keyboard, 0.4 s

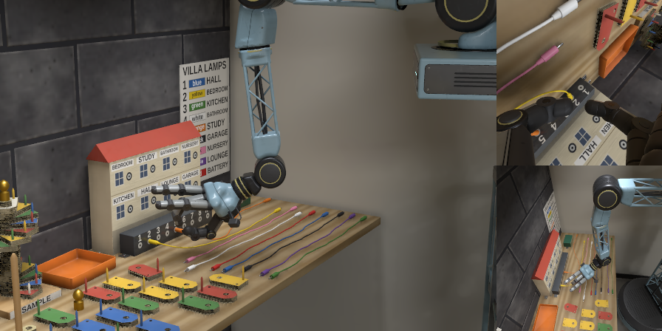R -175 631 1942, -83 55 -1, -48 -74 -47, 16, tips 0 -21 158, 30 125 156, 0 18 160, -30 125 156. Base. Camera 709, 0 23 97, 100 0 0

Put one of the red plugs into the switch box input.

> d35 r1 s15 k29 l4
